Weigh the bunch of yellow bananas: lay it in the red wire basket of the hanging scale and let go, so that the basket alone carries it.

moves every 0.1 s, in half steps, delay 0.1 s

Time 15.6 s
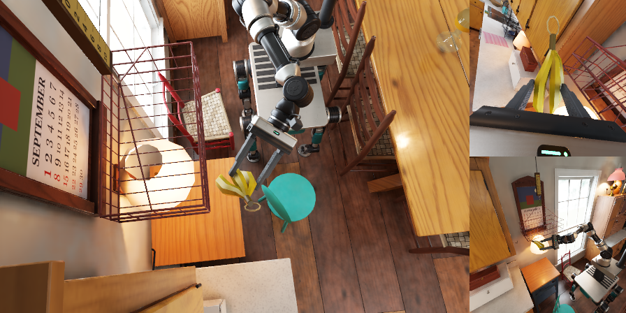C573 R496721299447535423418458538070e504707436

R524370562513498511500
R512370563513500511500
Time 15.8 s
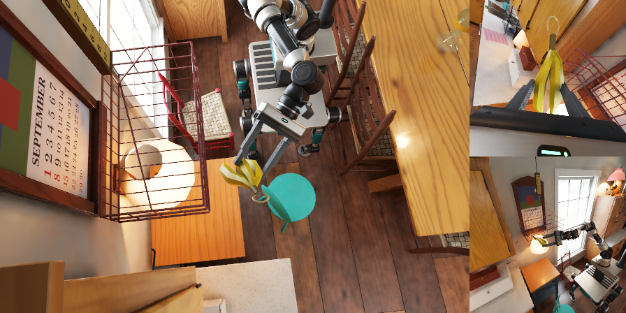C573 R499711304445536425419453536070e508703438

R498370564513500511500
R488370563513500511500
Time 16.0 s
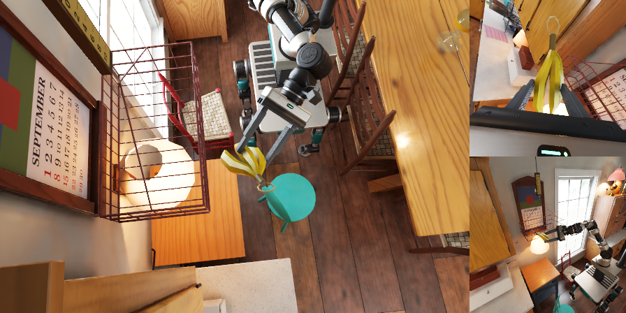C573 R500700309445538426420450534070e511700441

R474374565513500511500
R458380566513500511500
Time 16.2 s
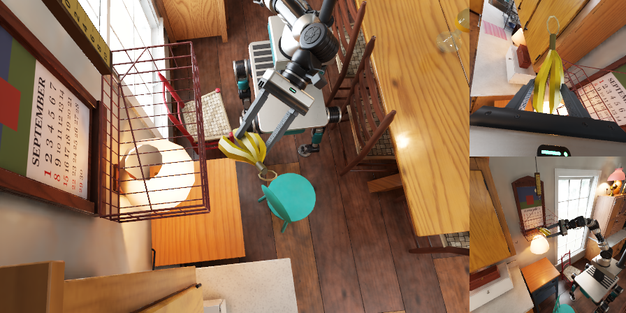C573 R500689315443540428422446531070e515698442

R440392568513502509500
R422406567513502507500
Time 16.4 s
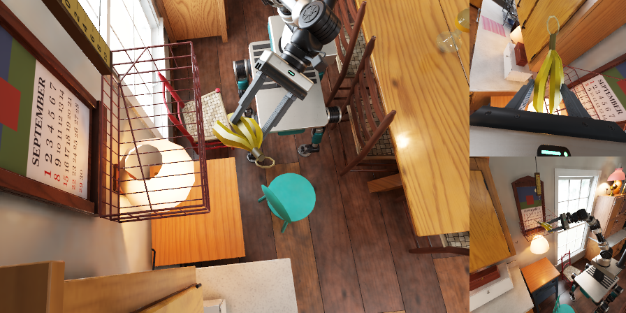C573 R496679320442541429423443529070e518697442

R399428565512502505500
R383450562510504503500
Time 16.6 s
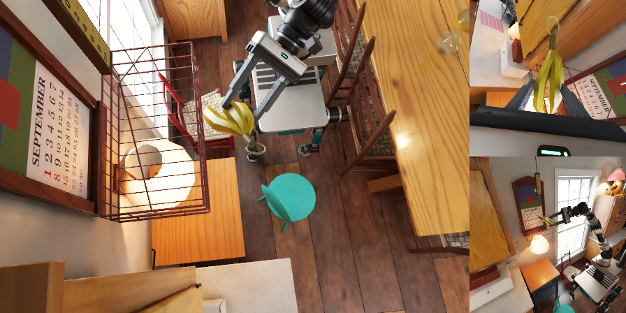C573 R491670326441543431424440527070e520696441

R373474561510504501500
R369494560508506497500
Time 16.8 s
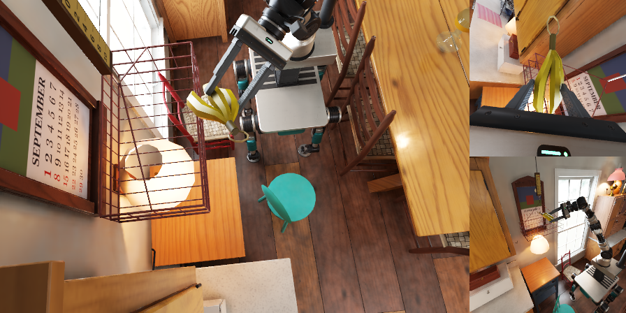C573 R481666331441546433425439525070e520696440

R371514560507510493500
R377536557507514489500
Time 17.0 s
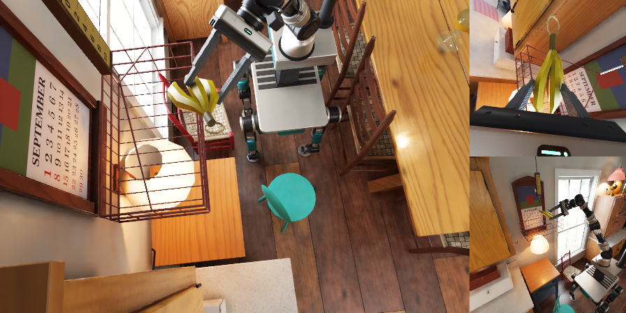C573 R470665336440548435425438524070e519697440

R388560556506518481500
R405578557504524476500
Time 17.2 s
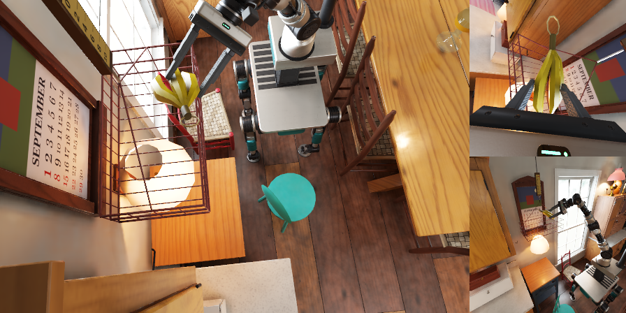C573 R459667341440551439424440525070e516699439

R424590551501528470500
R441592539501532468500
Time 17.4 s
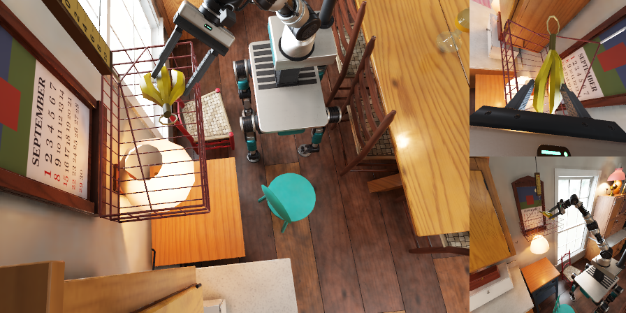C573 R450674346440556443422445529070e512700441

R456590528501532466500
R464588519501534466500
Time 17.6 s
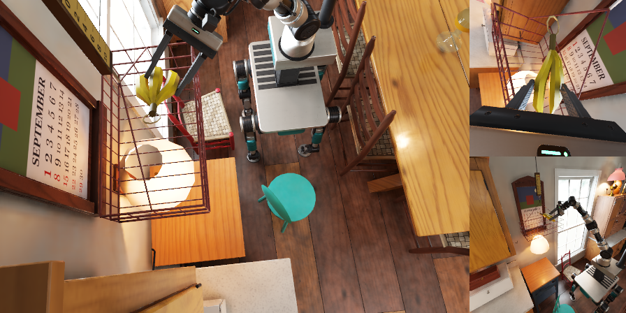C573 R445682350441562449420453536070e508702442

R471580517499532468500
R479570514500528472500
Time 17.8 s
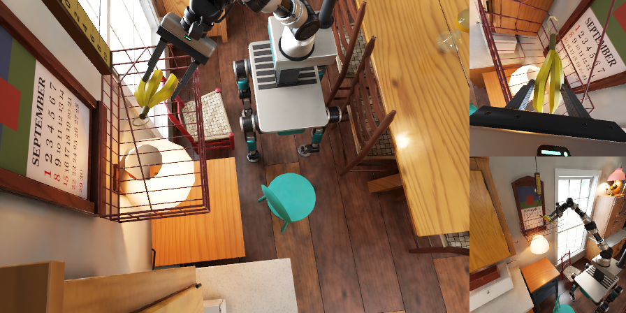C573 R441689351443568455419461544070e507703440

R487552509500520480500
R491534507501514488500
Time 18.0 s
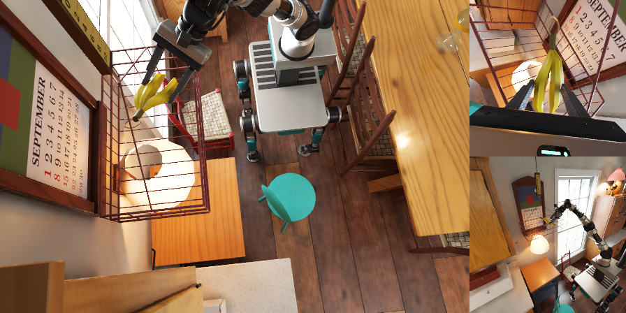C573 R439696353446574460420469551070e506705438

R488522499499508494500
R485516493500504498500
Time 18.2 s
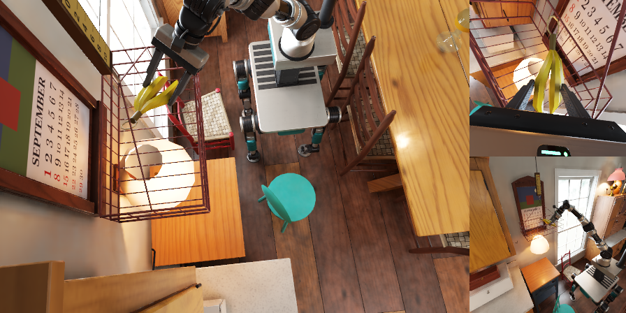C573 R438700353447576462421472555070e505706436

R481516488
R481514486
